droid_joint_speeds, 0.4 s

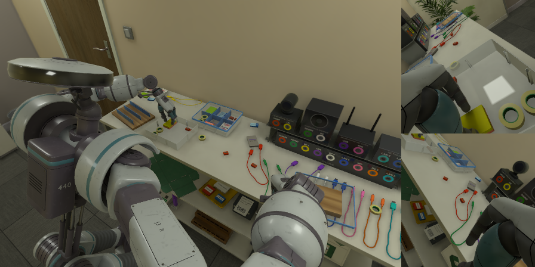R joints 86 122 -76 126 120 -38 -41, 392 -567 164, 1 -1 -100, 87 50 0, 19, tips 21 31 153, 23 86 155, 9 55 93. L joints 83 55 -61 101 100 -69 -53, 669 209 43, 0 -1 -100, -2 100 -1, 19, tips 21 -31 153, 22 -86 155, 9 -54 90. Torso joints 431. Base. Camera -162 -666 943, 60 46 -65, 58 -82 -5

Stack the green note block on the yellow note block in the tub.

[0.00, 0.00, 0.00, 0.00, 0.00, 0.00, 0.00, 0.84, 0.000, 0.000, 0.000, 0.000, 0.000, 0.000, 0.000, 0.000, 0.000, 0.02, 0.00, 0.01, 0.01, 0.01, -0.02, 0.02, 0.84, 0.000, 0.000, 0.000, 0.000, 0.000, 0.000, 0.000, 0.001, 0.005, 0.000, 0.000, 0.000, 0.000]
